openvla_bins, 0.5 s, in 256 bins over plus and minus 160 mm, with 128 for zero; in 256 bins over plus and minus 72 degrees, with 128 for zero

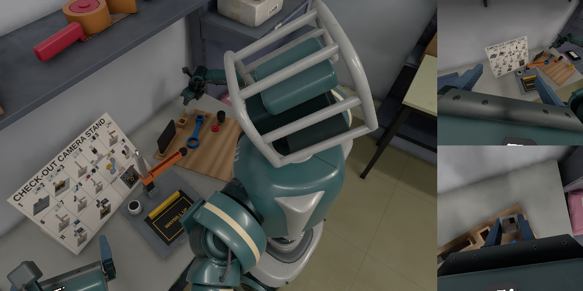R -140 -210 1383, -32 36 88, 63 -61 48, 33. L -256 186 496, -42 -28 87, 90 -24 36, 110. Base. Camera 1039, -1 -62 -78

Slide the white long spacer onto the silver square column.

128 124 122 128 128 128 52 128 128 128 128 128 128 255 128 128 128
